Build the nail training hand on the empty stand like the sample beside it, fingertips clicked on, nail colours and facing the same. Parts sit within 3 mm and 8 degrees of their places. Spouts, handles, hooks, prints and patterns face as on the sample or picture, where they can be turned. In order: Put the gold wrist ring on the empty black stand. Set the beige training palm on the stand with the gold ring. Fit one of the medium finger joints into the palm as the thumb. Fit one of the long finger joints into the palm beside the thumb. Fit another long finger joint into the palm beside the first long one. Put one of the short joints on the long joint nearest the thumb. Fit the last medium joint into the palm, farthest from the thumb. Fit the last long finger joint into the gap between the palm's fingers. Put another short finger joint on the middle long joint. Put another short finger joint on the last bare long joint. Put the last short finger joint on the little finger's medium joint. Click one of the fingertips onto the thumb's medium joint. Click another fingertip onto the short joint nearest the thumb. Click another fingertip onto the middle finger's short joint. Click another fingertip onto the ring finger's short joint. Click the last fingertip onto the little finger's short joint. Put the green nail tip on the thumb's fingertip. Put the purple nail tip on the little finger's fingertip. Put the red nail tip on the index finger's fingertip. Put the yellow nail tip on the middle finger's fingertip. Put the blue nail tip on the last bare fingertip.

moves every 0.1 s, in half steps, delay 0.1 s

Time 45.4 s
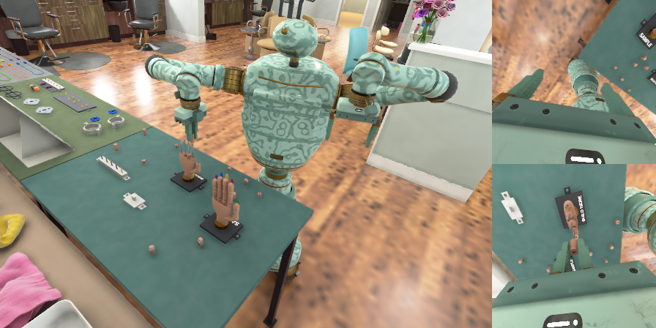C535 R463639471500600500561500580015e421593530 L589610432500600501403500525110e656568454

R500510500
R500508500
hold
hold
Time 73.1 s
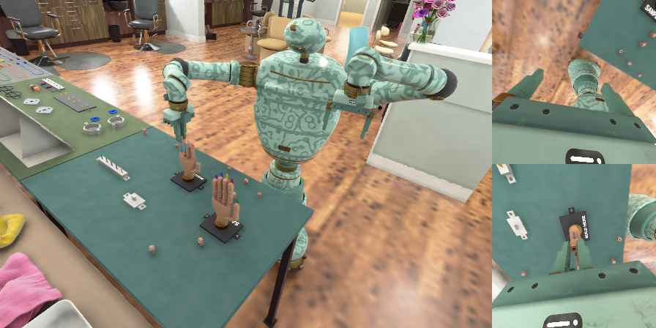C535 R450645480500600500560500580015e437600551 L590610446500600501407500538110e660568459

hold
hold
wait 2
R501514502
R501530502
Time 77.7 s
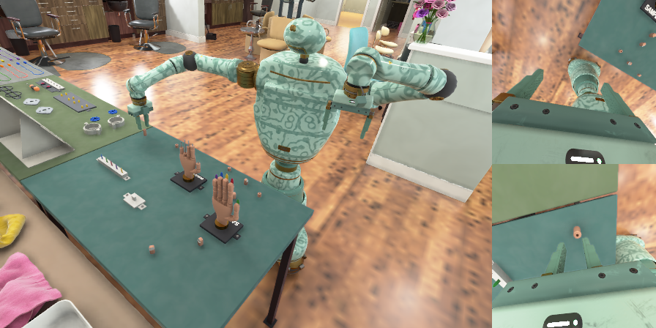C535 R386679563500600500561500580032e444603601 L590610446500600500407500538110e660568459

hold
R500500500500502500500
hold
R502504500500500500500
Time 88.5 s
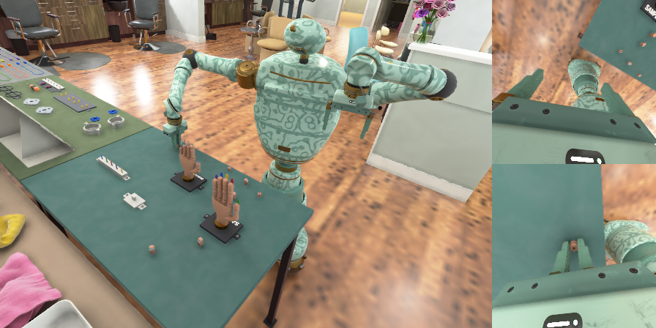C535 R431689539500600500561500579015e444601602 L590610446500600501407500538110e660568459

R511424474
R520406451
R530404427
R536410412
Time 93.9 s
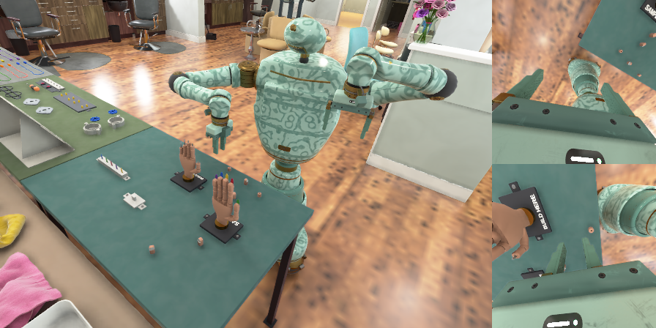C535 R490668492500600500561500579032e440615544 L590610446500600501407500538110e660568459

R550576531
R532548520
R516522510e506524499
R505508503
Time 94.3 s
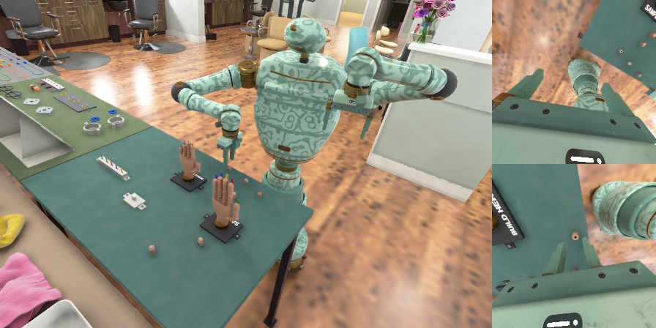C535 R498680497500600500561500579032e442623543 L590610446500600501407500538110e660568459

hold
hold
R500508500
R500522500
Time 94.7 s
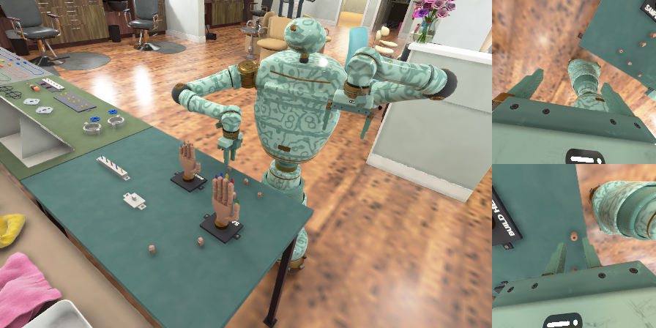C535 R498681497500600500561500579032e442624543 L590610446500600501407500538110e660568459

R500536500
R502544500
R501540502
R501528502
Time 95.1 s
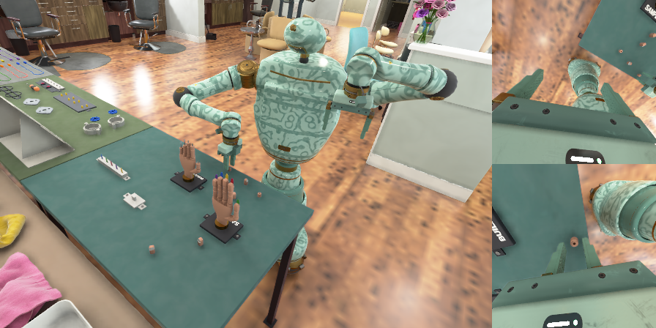C535 R498689497500600500561500579032e443629544 L590610446500600501407500538110e660568459

R500514500
hold
hold
R500498500500500500480
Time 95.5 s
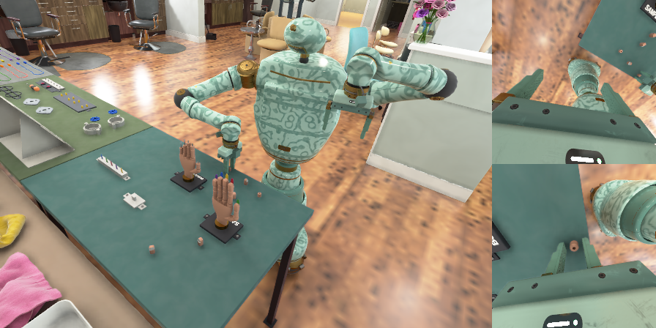C535 R498691497500600500561500579032e443630544 L590610446500600501407500538110e660568459

hold
hold
hold
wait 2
R496480501
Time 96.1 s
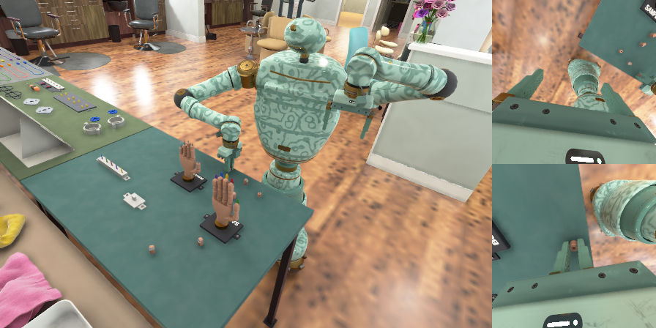C535 R498691497500600500561500579015e443630544 L590610446500600501407500538110e660568459

R486458499
R464432497
R442410494
R430398493
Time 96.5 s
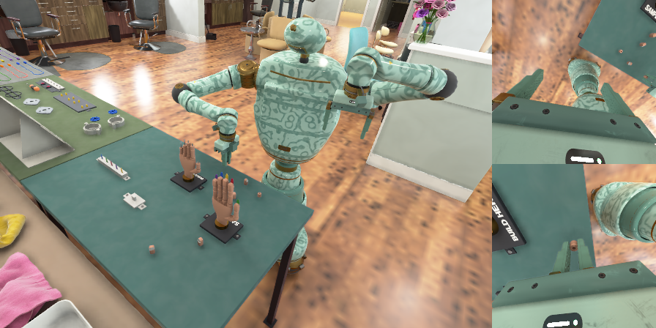C535 R491678496500600500561500579015e440621548 L590610446500600501407500538110e660568459

R426396492
R426394492
R426394490
R422398481
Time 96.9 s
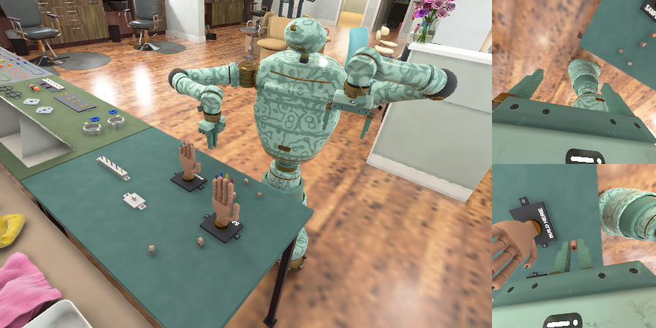C535 R475656494501600500561500580015e436609555 L590610446500600501407500538110e660568459

R419408468
R421430444
R425452426500498502500
R444476433
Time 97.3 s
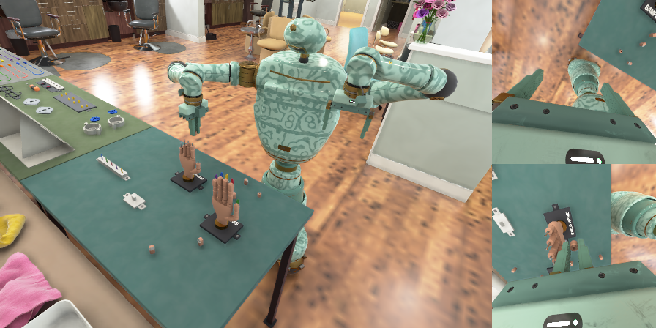C535 R459640484501600500560499580015e437602551 L590610446500600500407500538110e660568459

R467492451
R483500475
hold
hold
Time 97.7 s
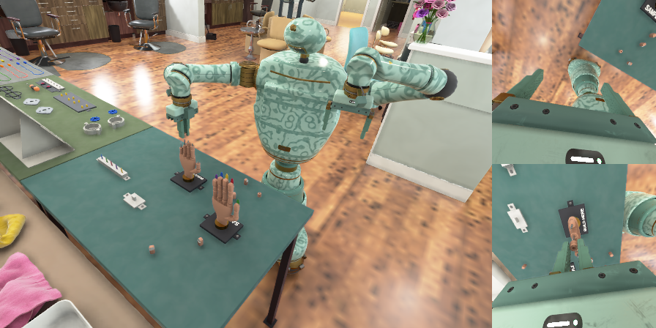C535 R454639477501600500560500580015e438602546 L590610446500600500407500538110e660568459

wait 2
R502500500
R502504500
R500510500
R500512500
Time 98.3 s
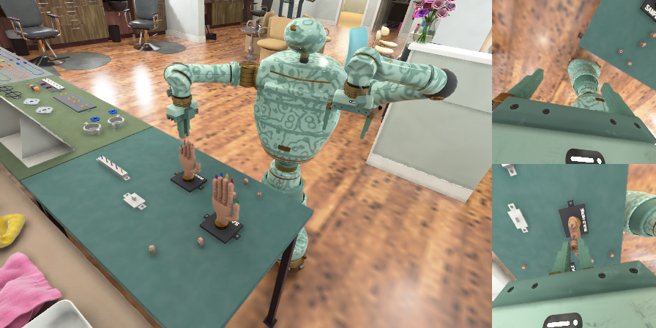C535 R454640477500600500560500580015e438603546 L590610446500600501407500538110e660568459

R500510500
R502510500500498500500
R502510500
R500512500
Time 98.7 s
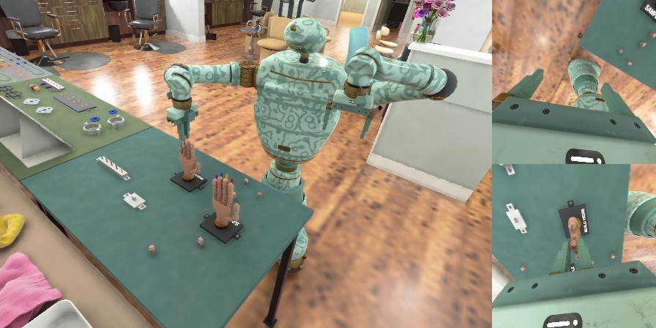C535 R454642477500600500559500581015e438604546 L590610446500600501407500538110e660568459

R500512500
R500510502
R501510502
R502512500
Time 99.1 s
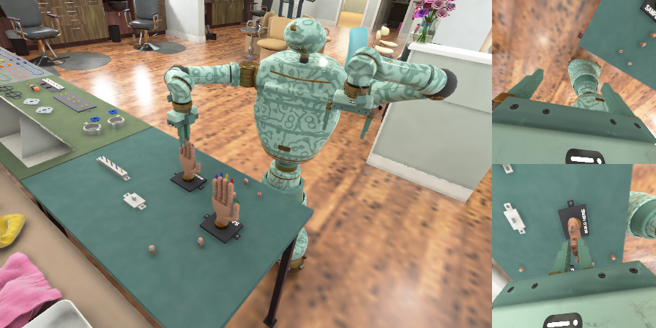C535 R454645477500600500559500581015e438605546 L590610446500600501407500538110e660568459

R500512500
R500510500
R500508502
R500506502
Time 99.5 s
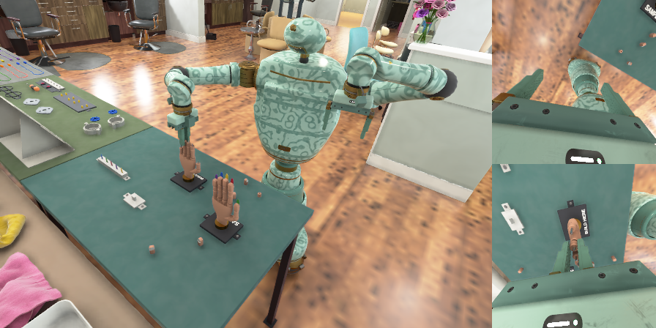C535 R454647477500600500559500581015e438607546 L590610446500600501407500538110e660568459

hold
hold
hold
R500500500500500500514
hold
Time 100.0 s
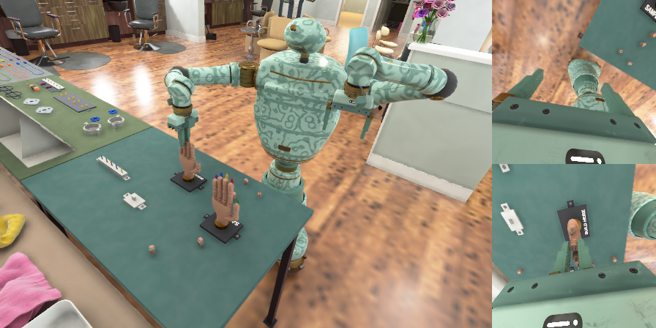C535 R454648477500600500559500581027e438607546 L590610446500600501407500538110e660568459

hold
hold
R502490500
R504472501
R522454495
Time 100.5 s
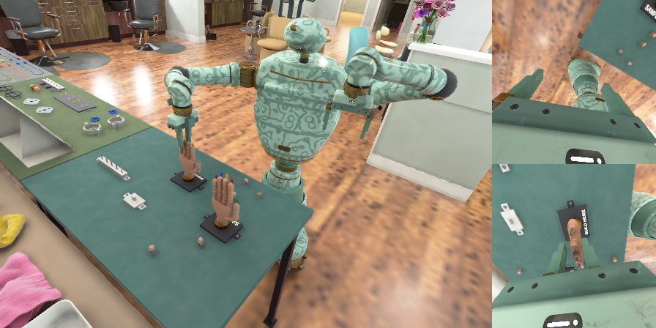C535 R454647477500600500559500581029e438606546 L590610446500600501407500538110e660568459

R552444488
R581460479500502500503
R601494473
R610530471e526512434
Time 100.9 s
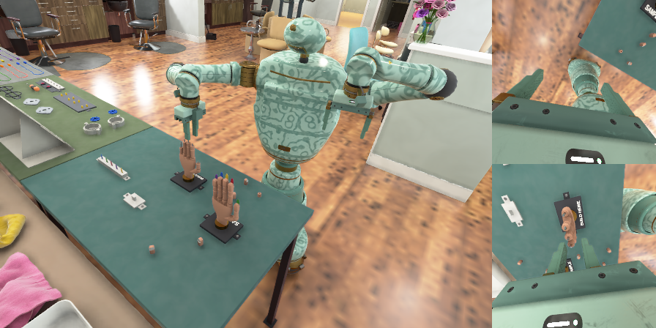C535 R467638473500600499560500580032e441600537 L590610446500600500407500538110e660568459

R608552471e531530431
R601564473500500498500
R599568475
R599570475
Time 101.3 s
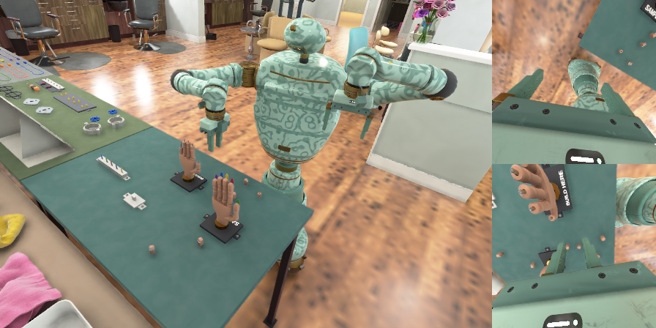C535 R489649467500600500560500580032e448607523 L590610446501600500407500538110e660568459

R597572474
R597572474
R597574474498502500500e561554445
R595572474e566556450
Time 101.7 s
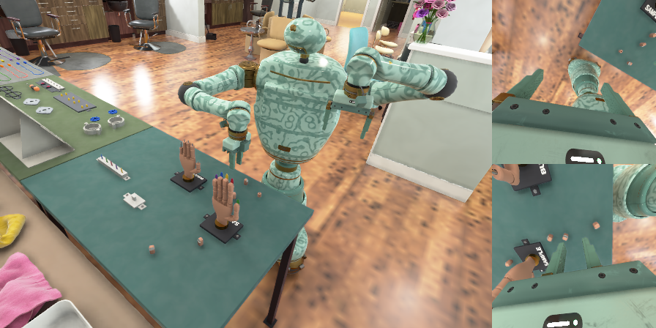C535 R509664462500600501560499580032e460616511 L590610446501600501407500538110e660568459

R592570475e571552453
R579558480e562542464
R555542485
R531524491
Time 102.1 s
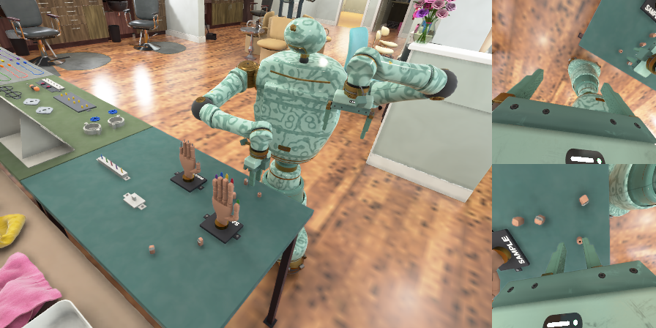C535 R527678457500600501561499579032e473625503 L590610446500600501407500538110e660568459

R513510497
hold
hold
R500510502
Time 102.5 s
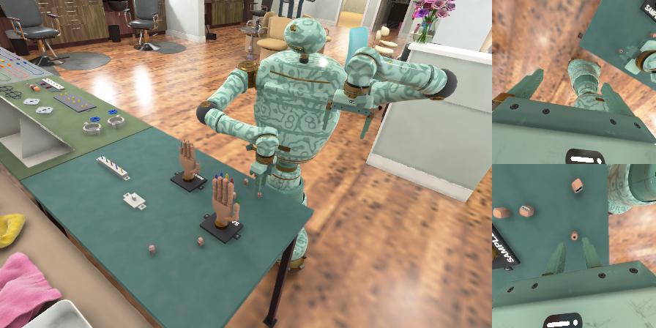C535 R530680456500600500561500579032e474626502 L590610446500600500407500538110e660568459

R500522502
R500536502
R502544500
R502540500
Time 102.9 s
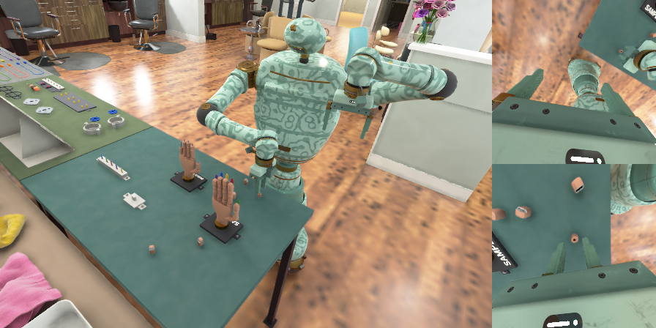C535 R530686456500600500561500579032e475630503 L590610446500600501407500538110e660568459

R500530502
R500514502
hold
R500498500
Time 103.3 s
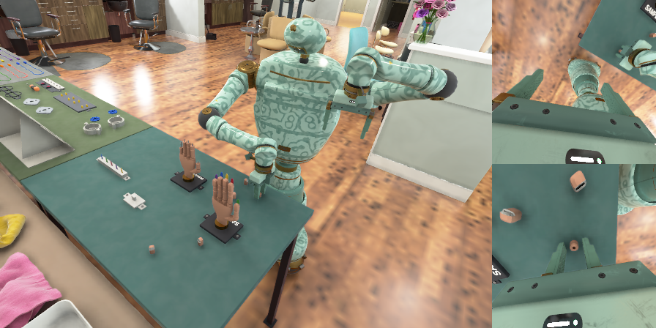C535 R530691456500600500561500579032e476633504 L590610446500600501407500538110e660568459

R500498500500500500480
hold
hold
hold
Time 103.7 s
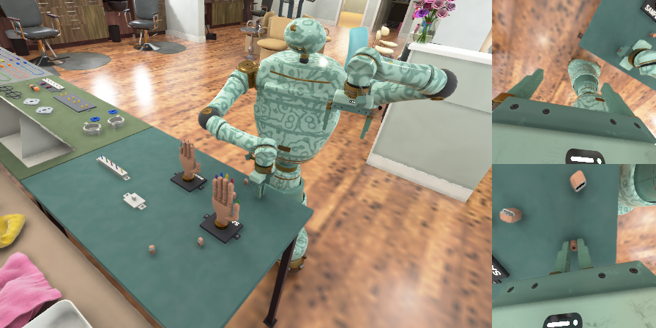C535 R530691456500600500561500579014e476633504 L590610446500600501407500538110e660568459

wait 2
R490482506
R474464514
R443450531
R412446547
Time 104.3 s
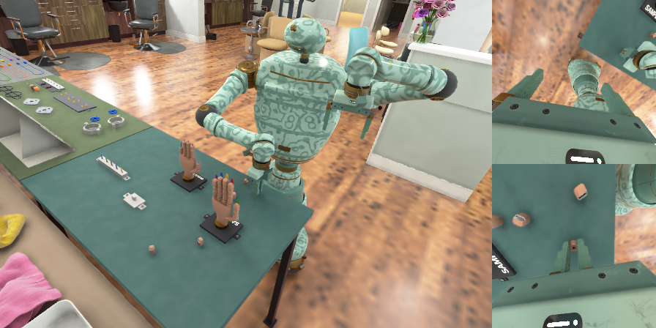C535 R524685459500600500561500579014e469628507 L590610446500600501407500538110e660568459

R394442556e409464568
R389440559e413462580
R391438560e420458585
R391438560e428456592
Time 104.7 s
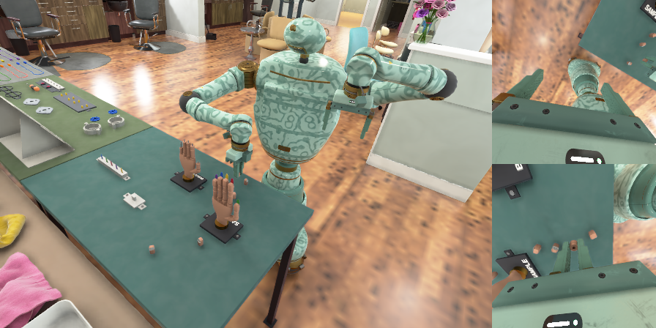C535 R502672471501600499561500579014e451620523 L590610446500600501407500538110e660568459

R391440560e438458596
R389440559502498500500
R391440560
R391438560
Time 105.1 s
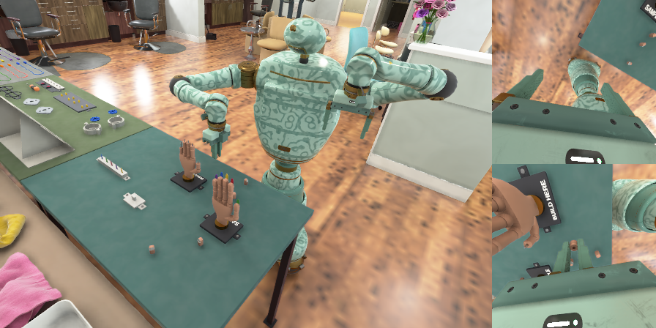C535 R479659483501600499560500580014e439612544 L590610446500600501407500538110e660568459

R389438557
R390440545
R401446503
R416456455
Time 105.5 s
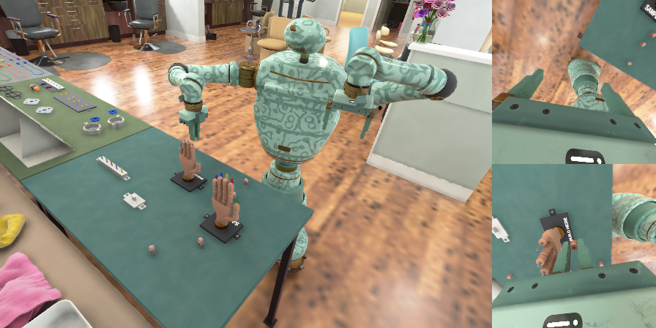C535 R457647491501600499560500580014e436606559 L590609447500600500407500538110e660568459

R450474436
R481490444501498502500
R495498468
hold
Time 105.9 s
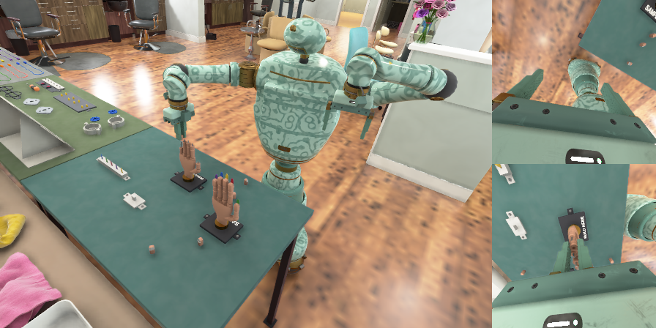C535 R450644480501600500559499580014e437605550 L590610446500600501407500538110e660568459

R500500498
hold
hold
R500504502
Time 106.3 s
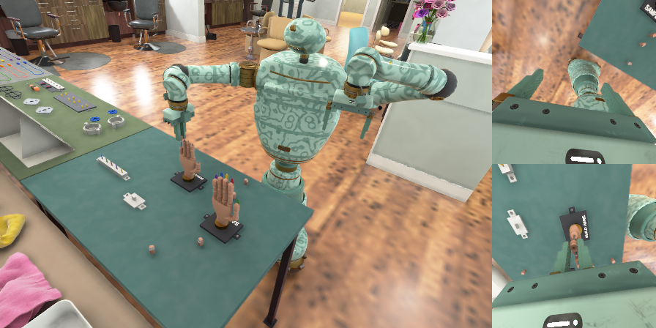C535 R450644480500600500559500580014e437605549 L590610446500600501407500538110e660568459

R500508502
R500510502
R500510500
R500512500
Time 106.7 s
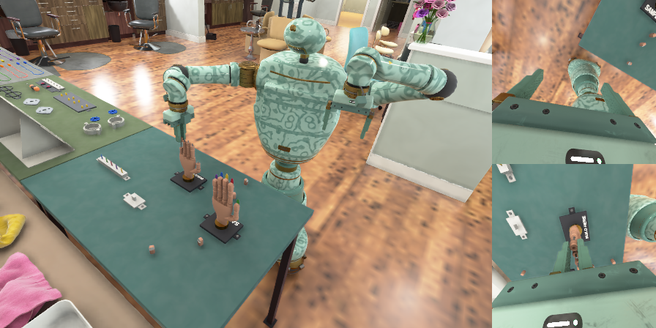C535 R450646480500600500559500581014e437606550 L590610446500600501407500538110e660568459

R502512500
R501512502
R500510500
R500510500
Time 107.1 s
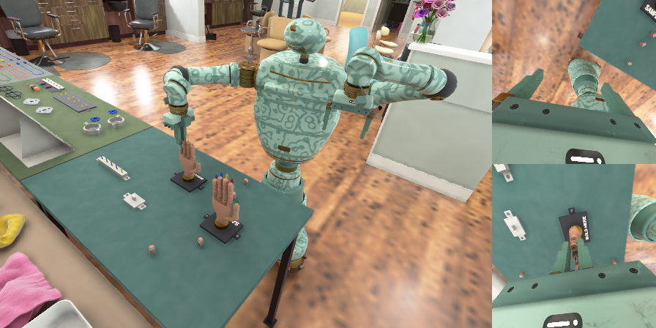C535 R450649480500600500559500580014e437607550 L590610446500600501407500538110e660568459

R500510500
R500512502
R500512502
R502510500
